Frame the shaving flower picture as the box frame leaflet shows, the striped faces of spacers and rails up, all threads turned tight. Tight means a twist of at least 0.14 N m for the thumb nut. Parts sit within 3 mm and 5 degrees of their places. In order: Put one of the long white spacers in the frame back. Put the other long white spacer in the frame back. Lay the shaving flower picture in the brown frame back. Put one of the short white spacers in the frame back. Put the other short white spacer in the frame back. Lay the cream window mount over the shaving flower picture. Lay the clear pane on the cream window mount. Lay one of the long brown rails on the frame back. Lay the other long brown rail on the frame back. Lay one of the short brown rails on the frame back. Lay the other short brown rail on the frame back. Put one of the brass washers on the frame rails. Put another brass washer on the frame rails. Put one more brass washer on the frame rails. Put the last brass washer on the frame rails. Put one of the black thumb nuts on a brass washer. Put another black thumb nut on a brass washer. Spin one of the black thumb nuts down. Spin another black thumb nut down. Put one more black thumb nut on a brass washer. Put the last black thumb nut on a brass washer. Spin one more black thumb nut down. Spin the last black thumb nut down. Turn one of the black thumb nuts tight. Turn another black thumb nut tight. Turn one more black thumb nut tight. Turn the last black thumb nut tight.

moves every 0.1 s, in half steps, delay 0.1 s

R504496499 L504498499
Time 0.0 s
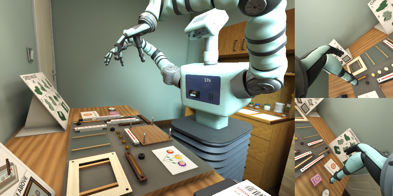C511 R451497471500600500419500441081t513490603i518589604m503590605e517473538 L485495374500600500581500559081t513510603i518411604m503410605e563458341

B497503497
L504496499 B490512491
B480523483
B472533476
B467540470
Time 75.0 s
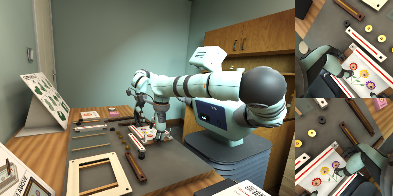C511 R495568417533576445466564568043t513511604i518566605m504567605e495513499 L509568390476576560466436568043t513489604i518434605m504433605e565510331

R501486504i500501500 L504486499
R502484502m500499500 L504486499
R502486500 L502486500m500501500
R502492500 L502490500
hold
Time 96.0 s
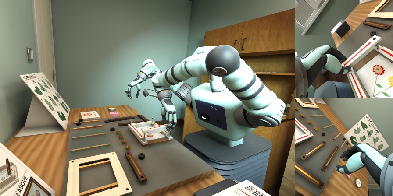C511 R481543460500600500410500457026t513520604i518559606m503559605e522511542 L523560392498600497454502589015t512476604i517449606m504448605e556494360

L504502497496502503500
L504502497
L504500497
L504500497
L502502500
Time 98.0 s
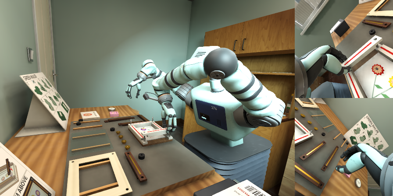C511 R481543460500600500410500457026t513520604i518559606m503559605e522511542 L523565391495600495455503589015t512476604i519449606m504448605e554497359

L506516499499500506500
L504510499
L502504500
L504506499
L504506499
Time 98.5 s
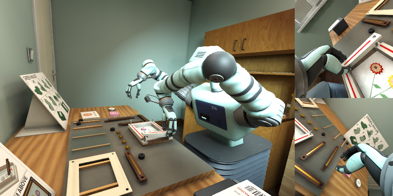C511 R481543460500600500410500457026t513520604i518559606m503559605e522511542 L523568391492599494455501589015t513476604i519449606m504448606e553499359

L502506500
L502506498
L502508498
L502512500
L502512500i498515494
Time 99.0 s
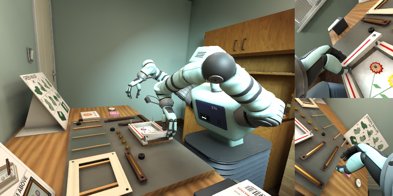C511 R481543460500600500410500457026t513520604i518559606m503559605e522511542 L523569391492599494455501589015t513476604i519449606m504449605e553499359

Lt502485496m500503498
hold
hold
L504504499
hold
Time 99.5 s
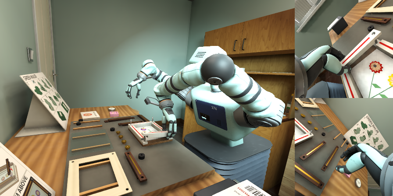C511 R481543460500600500410500457026t513520604i518559606m503559605e522511542 L523570391492600494455501589012t514475604i518449606m504452603e552500359

L502500500
Lt500491497i499511496
L502496500t500497499i500503499
L502494500t500501500i500499500m500499500
L502494500t500501500i500499500m500498500
Lt500502500i500499500m500497500
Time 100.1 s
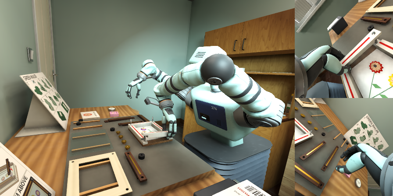C511 R481543460500600500410500457026t513520604i518559606m503559605e522511542 L523570391492600494455501589013t514476604i518447606m504452602e552500359

Lt500502500i500498500m500497500
Lt500507500i500492499m500493501
Lt500508500i500488499m500489502
Lt499507500i500491499m500489502
Li500496500m500493502
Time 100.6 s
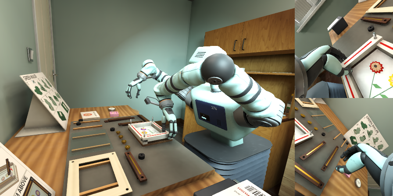C511 R481543460500600500410500457026t513520604i518559606m503559605e522511542 L523570391492600494455501589032t513483604i518437605m504441604e553500359

Lt499501500m500496501
Li500501500
hold
L500496498t500498500i500503500m500501500
L488494492502500498500t500496500i500502500m500501500
L476494488505502493500t501491499i500505500m500502500
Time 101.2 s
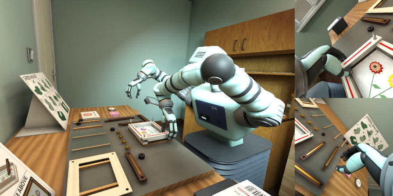C511 R481543460500600500410500457026t513520604i518559606m503559605e522511542 L523570391492600495455501589033t513483604i518438605m503438605e553500359

L469494485507502493500t501486497i500508498m500505499
L469494483505502493500t500499500i500502500m500501500
L471494485505502493500t499506501i500498500
L478494488t499506502i500500501m500502501
L489496494502500500500t500503501i500503501m500504501
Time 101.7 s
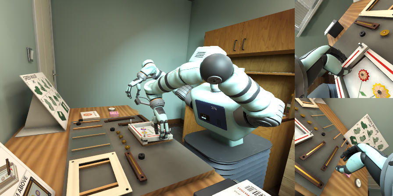C511 R481543460500600500410500457026t513520604i518559606m503559605e522511542 L514569387500600500456500590026t513479604i518442605m504440605e552500360

hold
Li500505500m500505500
Li500506500m500506500
Li500502500m500506500
Lt500495499i500503499m500501499
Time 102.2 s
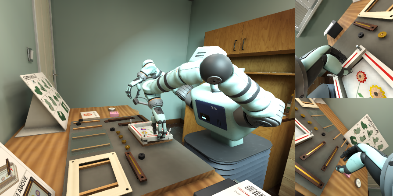C511 R481543460500600500410500457026t513520604i518559606m503559605e522511542 L513569387500600500456500590022t513481605i518446606m503446606e552500360

Lt501490498i500506498m500502498
Lt501485496i499509496m500504497
Lt501486496i499510496
Lt501486496i499512496m500506498
hold
Li500511497
L502496498500502498500
